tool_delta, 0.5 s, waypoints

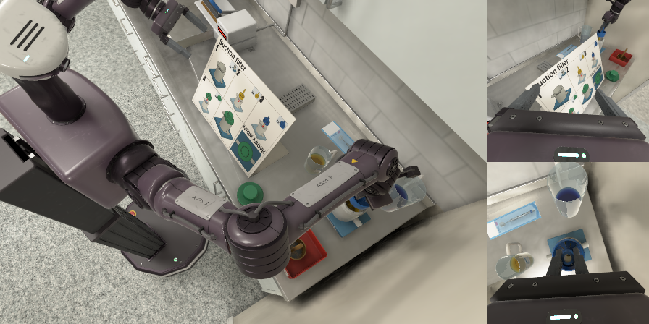R 390 715 238, 34 93 10, 29 0 -96, 20. L -128 588 692, 80 54 -28, -35 5 -93, 110. Base. Camera 900, 4 91 42, 100 -4 0

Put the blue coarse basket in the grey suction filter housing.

R489500525500500500480 L500500501500500500500 B500500500
